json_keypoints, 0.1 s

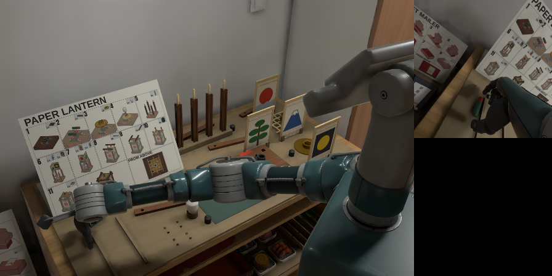R 696 20 36, 0 0 -100, 88 -48 0, 43, tips 15 7 124, 15 86 125, 6 44 74, -10 40 66, -22 39 60. Base. Camera 28 486 881, 43 -69 -58, -85 -53 0
{"arm": {"points": [696.1, 20.1, 155.7, 668.4, 34.9, 35.8, 723.3, 4.9, 35.7], "thumb": [15.2, 7.5, 124.4], "index": [15.4, 86.3, 125.2], "middle": [6.0, 43.8, 74.3], "ring": [-10.0, 40.2, 66.3], "little": [-21.5, 39.4, 59.6]}, "base": [0.0, 0.0, 0.000]}

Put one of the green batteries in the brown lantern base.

{"arm": {"points": [696.1, 19.1, 146.4, 668.7, 34.2, 26.5, 723.4, 4.3, 26.4], "thumb": [15.3, 7.8, 124.4], "index": [15.5, 86.4, 125.2], "middle": [6.0, 43.9, 74.2], "ring": [-10.0, 40.3, 66.3], "little": [-21.5, 39.5, 59.7]}}
